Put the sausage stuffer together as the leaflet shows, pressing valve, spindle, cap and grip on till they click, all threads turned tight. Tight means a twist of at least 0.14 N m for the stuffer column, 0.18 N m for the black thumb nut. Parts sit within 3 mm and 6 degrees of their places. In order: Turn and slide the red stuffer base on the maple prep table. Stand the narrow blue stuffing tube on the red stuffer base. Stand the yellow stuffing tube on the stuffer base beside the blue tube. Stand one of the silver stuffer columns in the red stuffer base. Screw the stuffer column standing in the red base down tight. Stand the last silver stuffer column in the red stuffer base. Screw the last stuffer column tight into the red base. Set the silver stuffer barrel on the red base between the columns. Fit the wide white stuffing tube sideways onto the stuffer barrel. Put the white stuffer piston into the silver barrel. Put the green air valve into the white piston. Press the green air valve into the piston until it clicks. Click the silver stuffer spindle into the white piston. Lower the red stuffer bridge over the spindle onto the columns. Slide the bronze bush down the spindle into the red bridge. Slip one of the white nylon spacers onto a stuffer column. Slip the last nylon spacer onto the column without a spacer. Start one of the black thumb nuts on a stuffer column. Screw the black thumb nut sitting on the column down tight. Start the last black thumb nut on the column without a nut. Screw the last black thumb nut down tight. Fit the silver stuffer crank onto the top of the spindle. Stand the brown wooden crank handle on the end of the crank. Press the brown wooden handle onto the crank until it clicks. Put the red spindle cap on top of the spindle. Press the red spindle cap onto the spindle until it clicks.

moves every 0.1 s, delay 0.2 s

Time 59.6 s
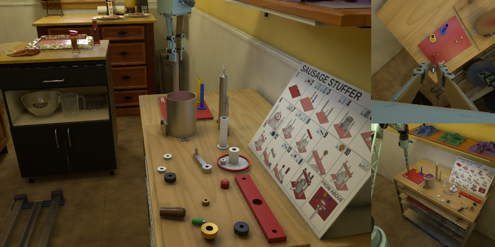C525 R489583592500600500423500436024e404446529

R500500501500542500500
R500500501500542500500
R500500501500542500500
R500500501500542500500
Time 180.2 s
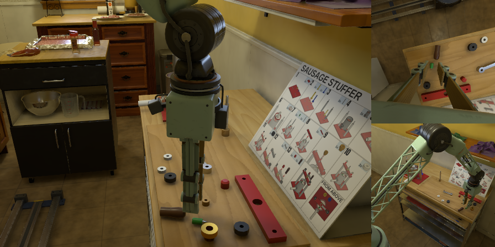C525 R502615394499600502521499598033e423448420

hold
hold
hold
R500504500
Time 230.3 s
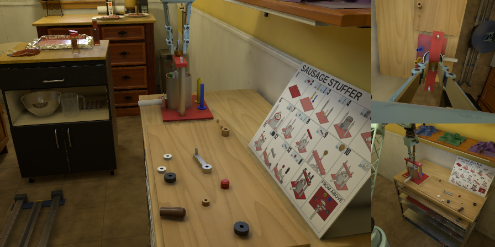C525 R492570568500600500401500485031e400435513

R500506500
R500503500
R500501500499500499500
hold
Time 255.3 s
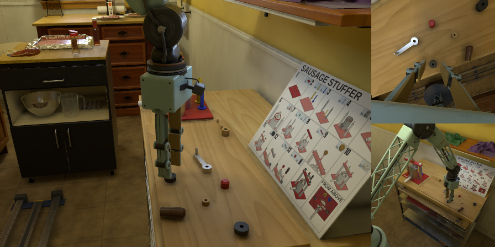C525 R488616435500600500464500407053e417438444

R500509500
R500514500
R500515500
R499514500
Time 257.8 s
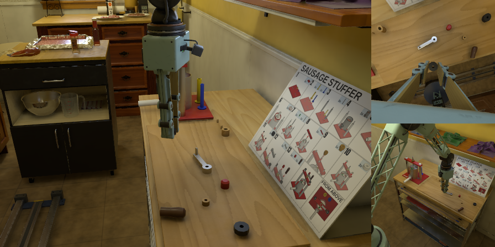C525 R488592458501600499476499403029e403425458

R499465544501493501500
R499465544502493501500
R499464544502492501500
R500466544501492501500
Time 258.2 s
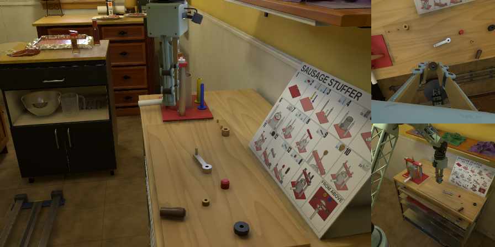C525 R488579474501600498485498401029e395420467

R500467545501492501500
R500470547501492501500
R499472549502491501500
R500476551502491500500
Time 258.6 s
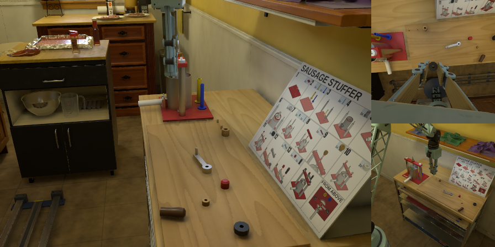C525 R488564493500600498496498400029e389417475

R500478552501492500500
R500482553501492500500
R500486555501492501500
R500490555502492501500
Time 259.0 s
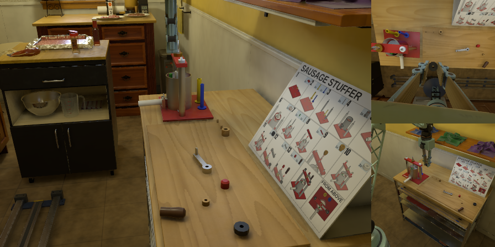C525 R489552517501600498510498401029e387417485

R500494556502492500500
R499497557502492500500
R499500557502492500500
R500504557501493500500
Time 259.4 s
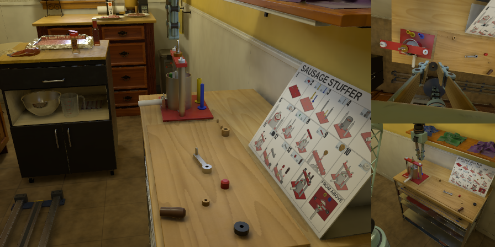C525 R489549541500600499522499402029e389421496

R500506557502493500500
R500508556502494500500
R500509555502494499500
R500513555502494499500
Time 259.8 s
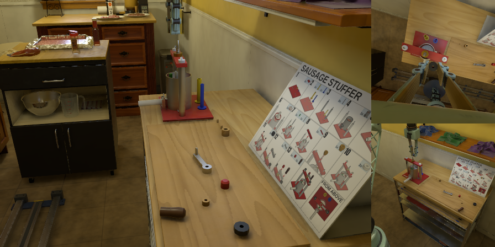C525 R489550565499600499532499405029e393428509

R500517554502495499500
R501521546502496500500
R500525532502497500500
R500523518502498499500
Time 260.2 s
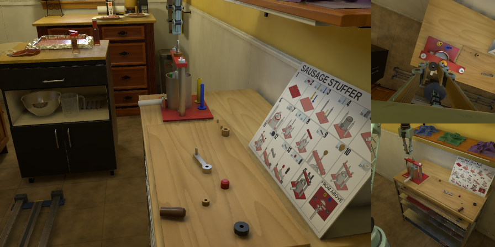C525 R489557587500600499539499408029e398437522

R500516508502499499500
R500510502
R500507499
R500505499
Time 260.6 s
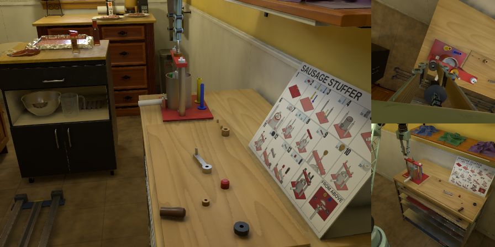C525 R489564592500600500541500409029e399441526

hold
hold
hold
R500501500
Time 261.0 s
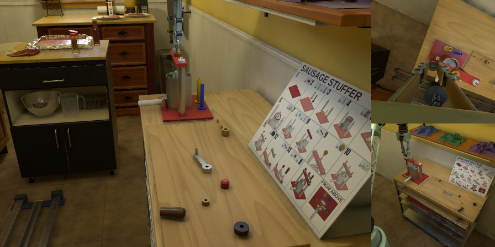C525 R489565592500600500541500409029e399441526

R499503501499500500500
R499504501
R500504500
R500504499
R500505499
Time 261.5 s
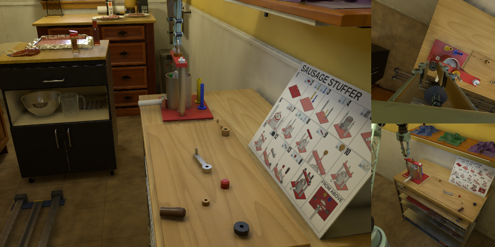C525 R489567592500600499541499409029e400441527

R500506499
R500507499
hold
hold
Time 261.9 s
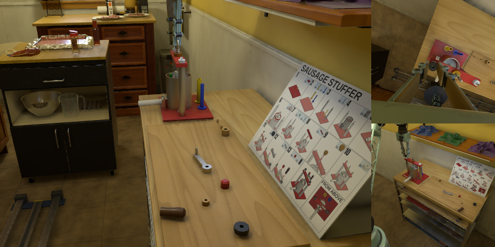C525 R489567592501600500541500409029e399441526

hold
hold
R500500500500511500500
R500500500500524500500
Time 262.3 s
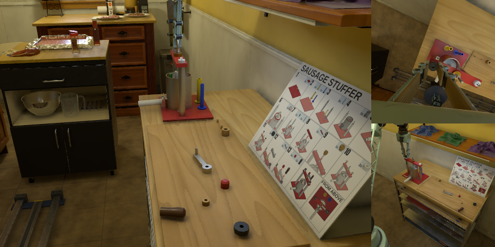C525 R489568592500600500541500409029e400442527

R500500500500533500500
R500500500500538500500
R500500500500540500500
R500500500500540500500
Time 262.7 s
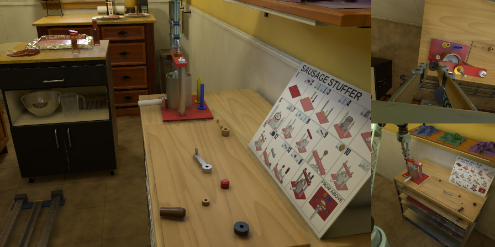C525 R489569592500600500497500400029e400442527

R500500500500540500500
R500500500500540500500
R500500500500540499500
R500500500500540499500
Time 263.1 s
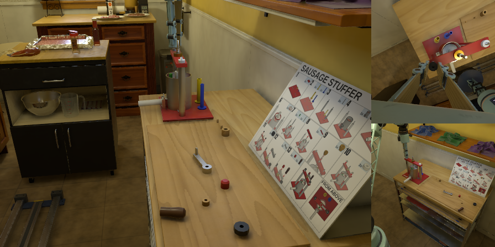C525 R489569592500600500441500419029e400442527

R500500500500540500500
R500500500500540500500
R500500500499540499500
R499500500499540499500
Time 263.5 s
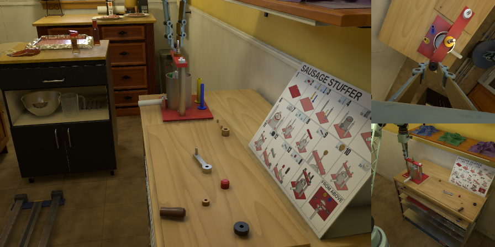C525 R489569592499600500409499459029e400442527

R500500500500540500500
R500500499500540499500
R500500500499540499500
R499500500499540499500
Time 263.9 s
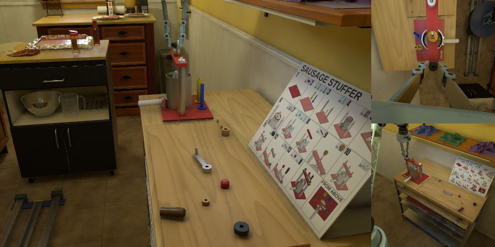C525 R489569592500600500403500525029e400442527

R499500500500540500500
R499500500500540499500
R499500500499540500500
R499500500499540500500
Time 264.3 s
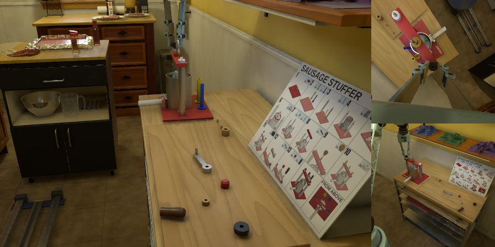C525 R489569592500600500429500570029e400442526

R499500500499540500500
R499500500499539500500
R499500500499540500500
R499500500499540500500
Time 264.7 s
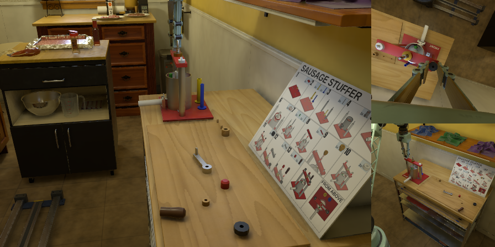C525 R489569592500600500480500598028e400442526

R499500500499540500500
R499500500499540500500
R499500500499540500500
R499500500500540500500
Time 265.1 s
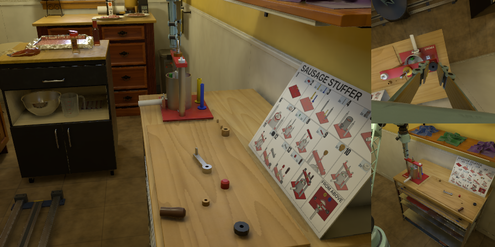C525 R489569592500600500539500592028e400442526

R499500501500540500500
R499500501500540501500
R499500501500540500500
R499500500500540500500
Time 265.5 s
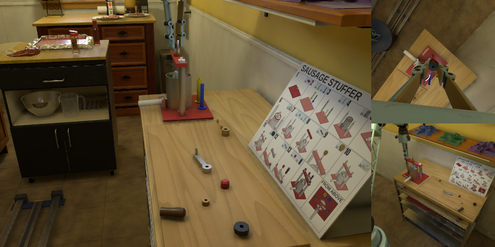C525 R489569592500600500588500548028e400442527

R499500501500540500500
R500500501500540500500
R499500501500540500500
R500500501500539500500
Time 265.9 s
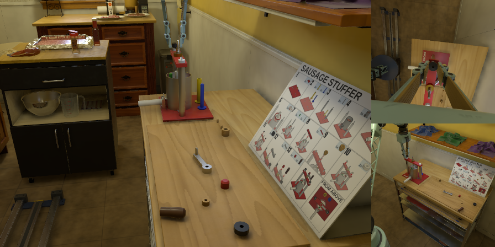C525 R489569592500600499600500490028e400442527

R500500501500535500500
R500500501500529500511
R500500501500517500500
hold
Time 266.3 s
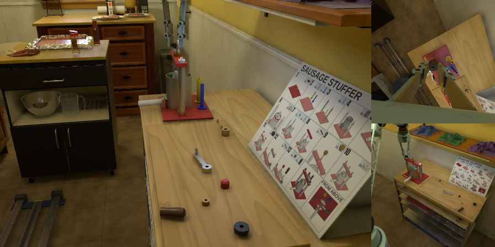C525 R489569592500600499584500446028e400442527

R500500500
hold
R500500499500500500500
hold
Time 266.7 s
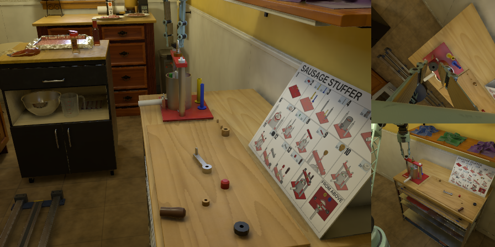C525 R489569592500600499579500438040e400442527

R500500500
hold
R500500500500498500500
R500500500500488500500
R500500500500476500500
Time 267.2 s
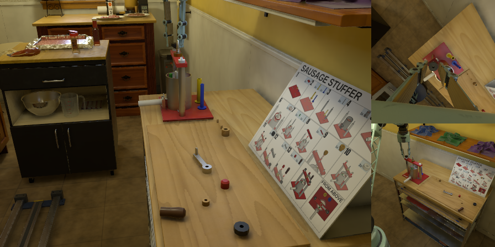C525 R489569592500600499579500439040e400442527

R500500500500466500500
R500500500500461500500
R500500500500458500500
R500500500500458500500
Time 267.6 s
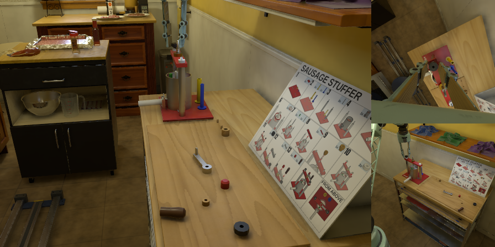C525 R489569592500600499596500472040e400442527

R500500500500458500500
R500500500500458501500
R500500500500458501500
R501500500500458500500
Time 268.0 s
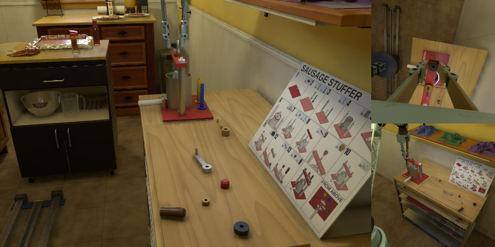C525 R489569592500600500594500534040e400442527

R500499500500458500500
R500499500500458500500
R500500500500458500500
R500500500500459500500
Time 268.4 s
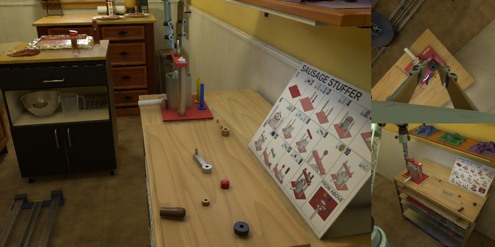C525 R489569592500600500549500587040e400442527

R500500500500458500500
R500500500500458500500
R500500500500458500500
R500500500500458500500
